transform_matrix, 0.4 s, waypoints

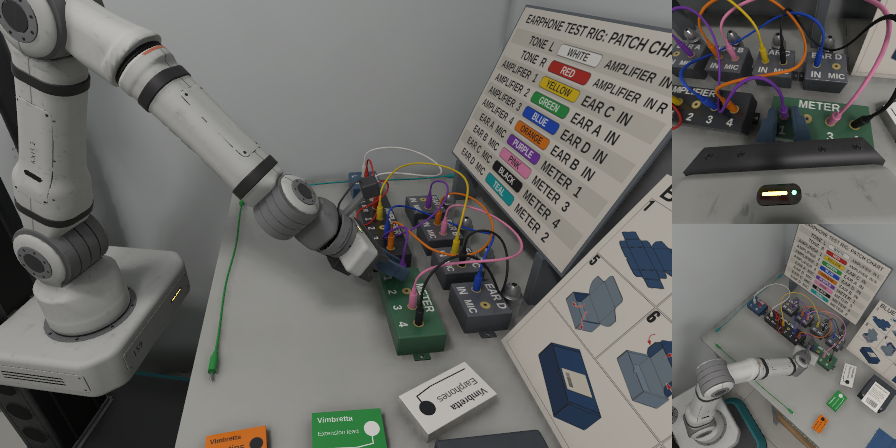R 651 14 860, 69 33 -64, 45 -89 2, 20. Camera 640 -533 1281, -14 84 -53, 99 15 -1
matrix: 0.570 0.450 0.687 0.651 0.301 -0.893 0.335 0.014 0.764 0.016 -0.645 0.860; gripper: 0.020

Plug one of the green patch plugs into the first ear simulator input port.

matrix: 0.568 0.456 0.685 0.637 0.304 -0.890 0.340 0.007 0.765 0.015 -0.644 0.870
